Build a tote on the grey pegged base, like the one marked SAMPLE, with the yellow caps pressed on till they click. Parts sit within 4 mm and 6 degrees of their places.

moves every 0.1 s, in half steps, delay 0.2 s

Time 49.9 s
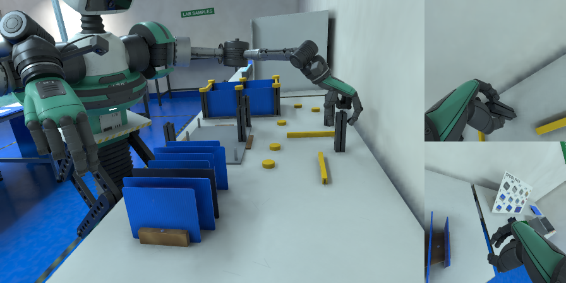C521 R445546355500600500553500416018t515530624i524563626m506564625r490540566l478539560e346511379 L590572455501600499401501516035t515478625i524429625m507428625r490460566l479461559e524526534

Lt500495500i500505500m500504500
Lt500496500m500504500
Lt500495500i500505500m500504500
Lt500497499i500501500m500501500
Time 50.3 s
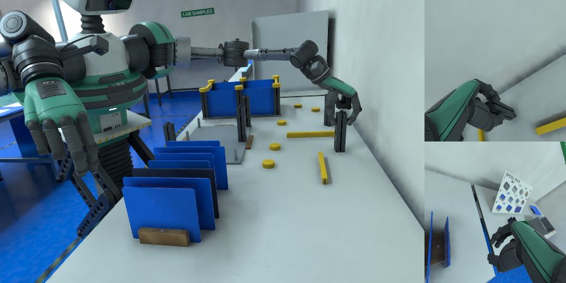C521 R445546355500600500553500416018t515530624i524563626m506564625r490540566l478539560e346511379 L590572455501600499401501516024t515472625i524434625m506433625r490460566l479461559e524526534

Lt501490497i499504499m500503499r500500498l500500499
Lt501484495i499507498m500506498r500500497l500500497
Lt501482494i499508497m500507497
L497490501i499510497m500509497r500500497
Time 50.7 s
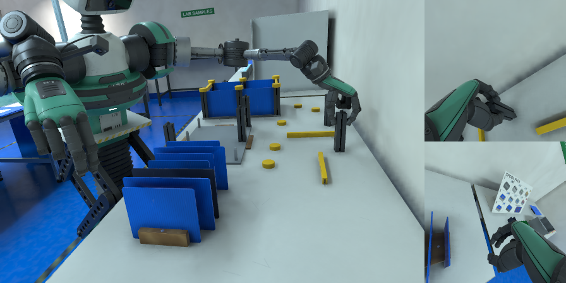C521 R445546355500600500553500416018t515530624i524563626m506564625r490540566l478539560e346511379 L590572455501600499401501516022t515471624i524434626m506434625r490460565l479461558e524526534

L493476500t502483495r500500497l501499498
L473456498m499509497l501499498
L443442498500502500500r500500497l501499498
L409442497r500500497l500500498
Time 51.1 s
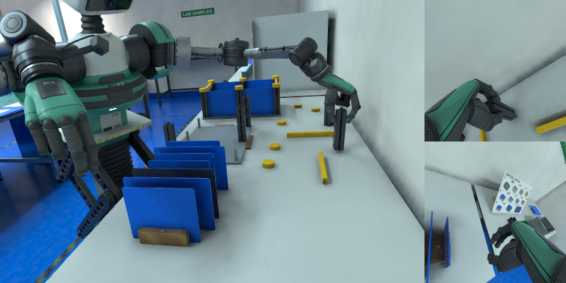C521 R445546355500600500553500416018t515530624i524563626m506564625r490540566l478539560e346511379 L588568455501600499401501516021t515470624i524435625m507434625r490460562l479460555e524524535

L383456497500504500500
L368470495r500499497l500500498
L362478497501504503500e497490521
L360480496e499490509
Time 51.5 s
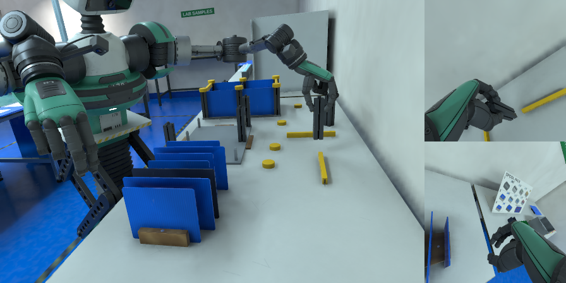C521 R445546355500600500553500416018t515530624i524563626m506564625r490540566l478539560e346511379 L566559454502600499402502518021t515470624i524435625m506434625r490460559l479460553e523523542

L360480496501502503500r499499499l500499499e501492498
L359480495501504503500
L360480493
L368488495r500499499l500499499
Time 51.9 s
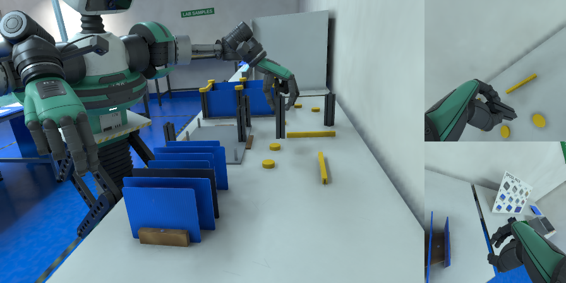C521 R445546355500600500553500416018t515530624i524563626m506564625r490540566l478539560e346511379 L538555453501600499402501520021t515470624i524435625m506434625r490458557l479459552e523521543

L381500496502502501500
L409510497e506504462
L443516498502502501500e504498474
L473512498e503496488
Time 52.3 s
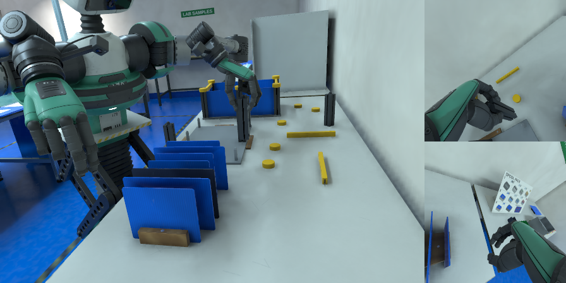C521 R445546355500600500553500415018t515530624i524563626m506564625r490540566l478539560e346511379 L515554452501600499402501522021t515470624i524435625m506434625r490458556l478458551e524522534

hold
L497502501
hold
hold
